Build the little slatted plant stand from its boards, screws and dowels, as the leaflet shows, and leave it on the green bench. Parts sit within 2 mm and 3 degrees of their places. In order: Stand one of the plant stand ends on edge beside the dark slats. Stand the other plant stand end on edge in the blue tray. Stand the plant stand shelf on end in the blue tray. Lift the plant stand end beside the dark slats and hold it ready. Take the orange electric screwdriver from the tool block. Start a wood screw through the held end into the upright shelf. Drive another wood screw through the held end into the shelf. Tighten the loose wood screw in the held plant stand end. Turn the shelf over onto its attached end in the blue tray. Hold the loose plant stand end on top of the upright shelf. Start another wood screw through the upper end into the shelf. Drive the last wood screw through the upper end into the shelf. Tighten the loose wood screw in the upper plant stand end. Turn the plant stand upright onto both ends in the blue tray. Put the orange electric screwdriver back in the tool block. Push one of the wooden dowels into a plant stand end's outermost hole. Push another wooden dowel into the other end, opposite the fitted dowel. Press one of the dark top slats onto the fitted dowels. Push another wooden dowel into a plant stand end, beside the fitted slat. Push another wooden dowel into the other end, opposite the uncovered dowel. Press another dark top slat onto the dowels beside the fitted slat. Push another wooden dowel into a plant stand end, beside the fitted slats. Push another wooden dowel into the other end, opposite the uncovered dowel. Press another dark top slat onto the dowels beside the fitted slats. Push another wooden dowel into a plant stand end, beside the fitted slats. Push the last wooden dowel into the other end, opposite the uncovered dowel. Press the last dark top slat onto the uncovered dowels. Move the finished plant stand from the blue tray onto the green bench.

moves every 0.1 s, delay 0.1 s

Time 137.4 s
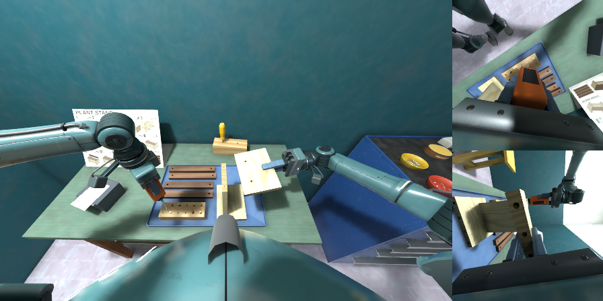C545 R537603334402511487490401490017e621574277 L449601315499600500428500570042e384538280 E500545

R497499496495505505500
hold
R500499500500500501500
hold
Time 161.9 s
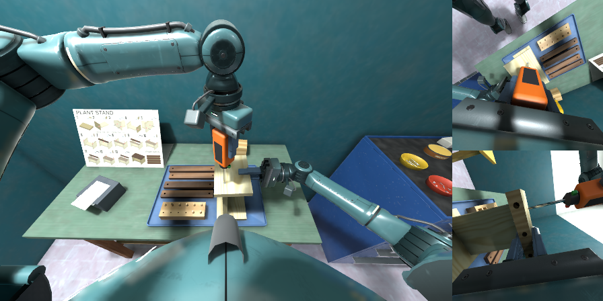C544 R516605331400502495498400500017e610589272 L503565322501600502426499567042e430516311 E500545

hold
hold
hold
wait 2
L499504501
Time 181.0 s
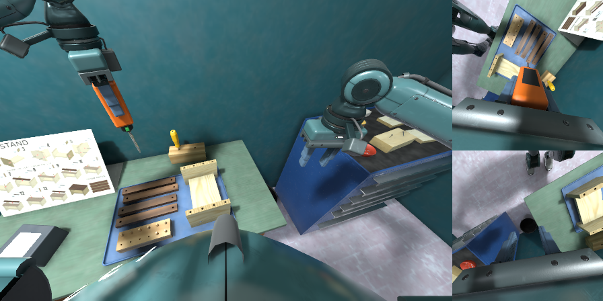C545 R565578321501600500400501499045e628543283 L437547337499600499443500582042e392514285 E500545

hold
B500500499
B500500498
B500499496
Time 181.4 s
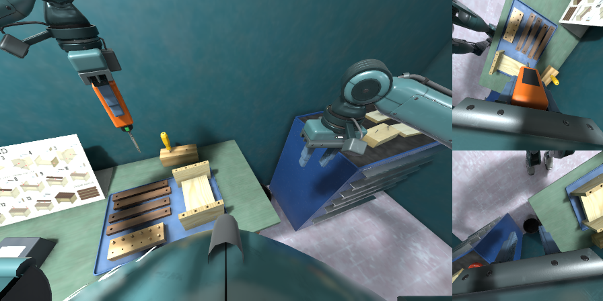C545 R565578321501600500400501499045e627543284 L437547337500600500443500582042e391514284 E500545

B501499494
B501499492
R500500500 B501499491
B501498490
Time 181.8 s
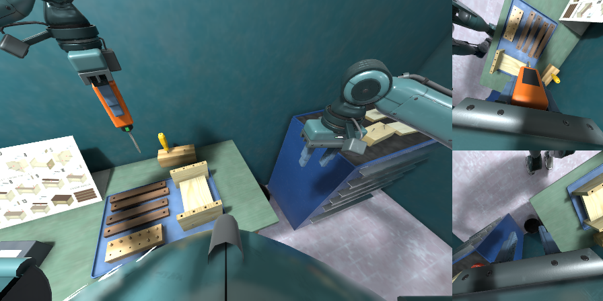C545 R565578321501600500400501499045e627543284 L437547337500600500443500582042e391514285 E500545

B502498489
B502498487
B501498486
B501498486
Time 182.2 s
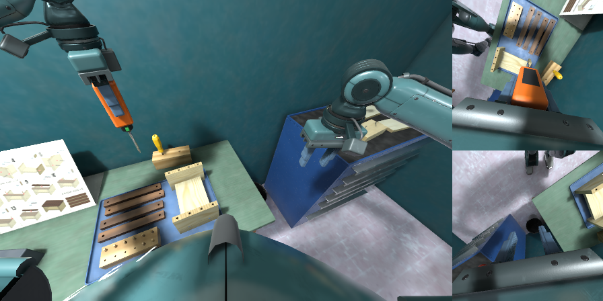C545 R565578321501600500400501499045e627543283 L437547337499600500443500582042e391514285 E500545

B502498485
B502498484
B502498484
B502497483
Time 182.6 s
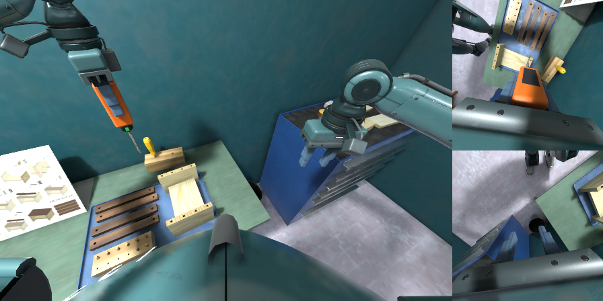C545 R565578321501600500400501499045e627543284 L437547337499600500443500582042e391514284 E500545

B502497483
B502498483
B502498483
B502497482
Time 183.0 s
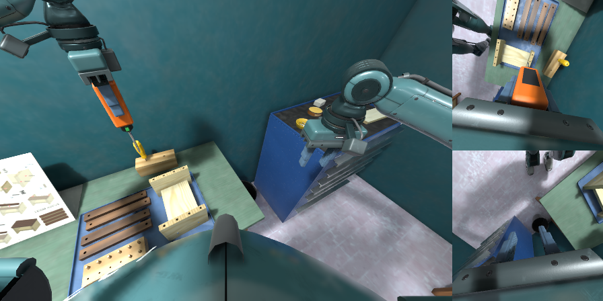C545 R565578321501600500400501499045e627543283 L437547337499600500443500582042e391514285 E500545

B502497483
B502498483
B502498484
B502498484
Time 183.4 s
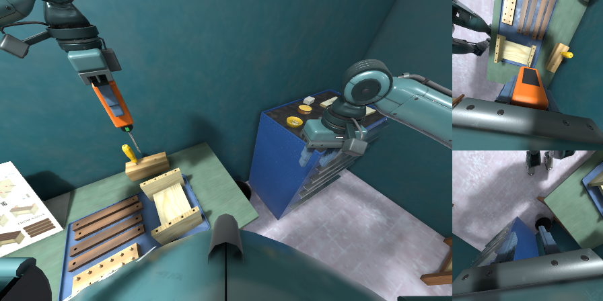C545 R565578321501600500400501499045e627543283 L437547337499600500443500582042e391514285 E500545

B501498485
B501498486
B502498487
B502498488
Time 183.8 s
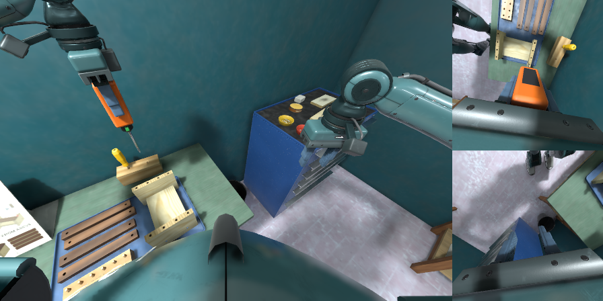C545 R565578321501600500400501499045e627543284 L437547337499600500443500582042e391514284 E500545

B501498489
B501498490
B501499491
B501499493
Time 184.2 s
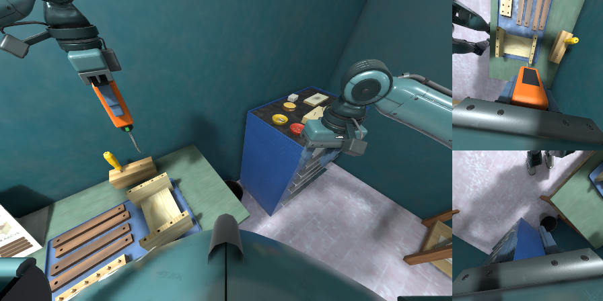C545 R565578321501600500400501499045e627543284 L437547337499600500443500582042e391514285 E500545

B501499495
B500500496
hold
hold
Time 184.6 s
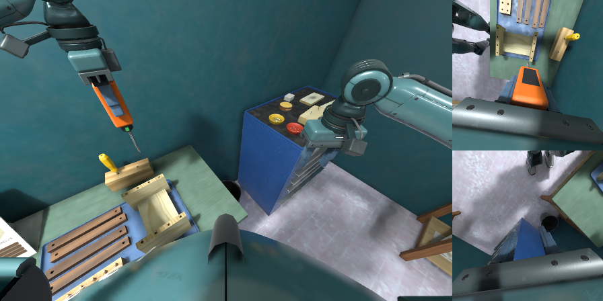C545 R565578321501600500400501499045e627543284 L437547337499600500443500582042e391514284 E500545

hold
hold
hold
hold
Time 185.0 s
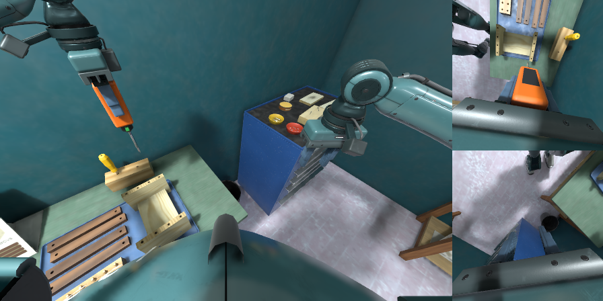C545 R565578321501600500400501499045e627543284 L437547337499600500443500582042e391514284 E500545

hold
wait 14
L490500507
L479501515500501500500
L467502524500502500500
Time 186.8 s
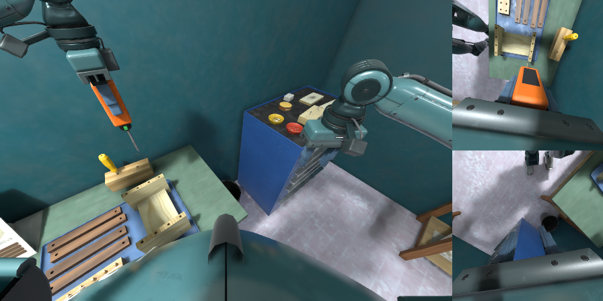C545 R565578321501600500400501499045e627543284 L434547339500600500443500582042e390515284 E500545

L458503531500502500500
L453504535500502500500
L452505536501502500500e507500509
L452510536501503500500e510501511
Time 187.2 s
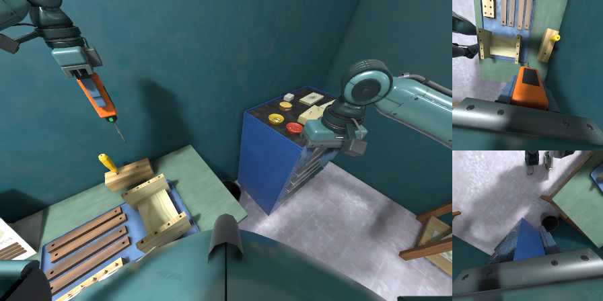C545 R565578321501600500400501499045e627543284 L416549352500600499446501584042e391517286 E500545

L455518533e512506514
L466535525501502501500e507513511
L479549516e500520506
L490558508e495524502
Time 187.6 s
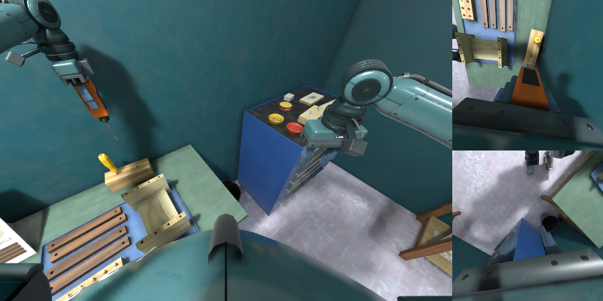C545 R565578321501600500400501499045e627543284 L397564365500600499448500586042e395522292 E500545

L497560503e493524498
L500557501e495523499
L501551501e498520500
L501538500e499515500
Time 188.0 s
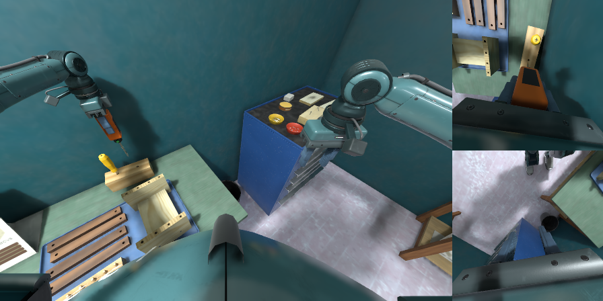C545 R565578321501600500400501499045e627543284 L396589366500600500448500586042e393532292 E500545

L500525500e500510500
L500511500e500504499
hold
hold
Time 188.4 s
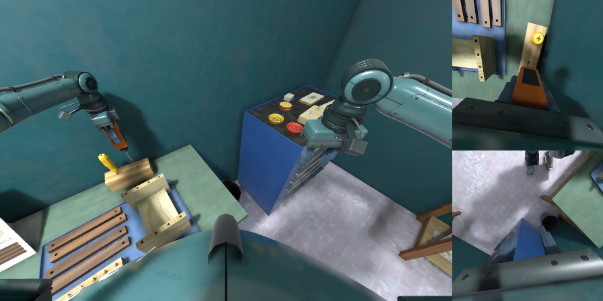C545 R565578321501600500400501499045e627543284 L396596366500600500448500586042e393535292 E500545

hold
L500506502500500499500
L500514504501500498500
L500516503501500498500
L500513502
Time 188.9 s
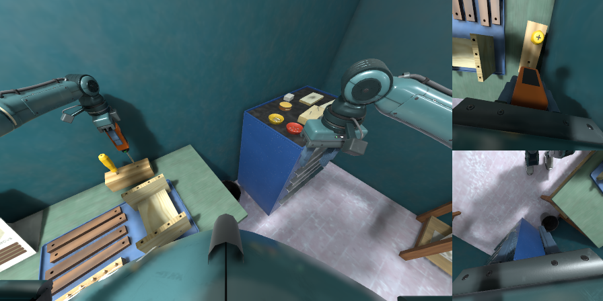C545 R565578321501600500400501499045e627543284 L396600367501600501448500586042e394537292 E500545

L500512501501500499500
L500512500
L500514500
L501516500
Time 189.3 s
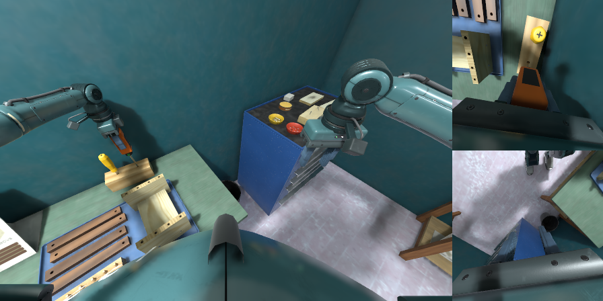C545 R565578321501600500400501499045e627543284 L396606367503600502448500586042e394540293 E500545

L501523500
L500534500
L500533501
L501517499
